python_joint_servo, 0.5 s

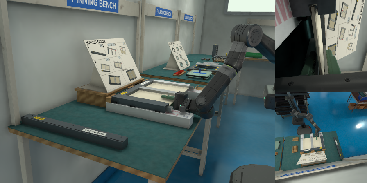R joints -53 81 56 69 -71 51, 650 414 842, 99 -16 0, 0 0 100, 22. Torso joints 483. Base. Camera 285 1485 1202, 42 -87 -28, -90 -44 4
arm.servo_j([-0.922, 1.406, 0.985, 1.202, -1.247, 0.883])
arm.gripper.move(0.022)
torso.move(0.483)
base.move(0.000, 0.000, 0.000)

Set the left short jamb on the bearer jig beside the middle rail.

arm.servo_j([-1.008, 1.369, 1.115, 1.247, -1.330, 0.953])
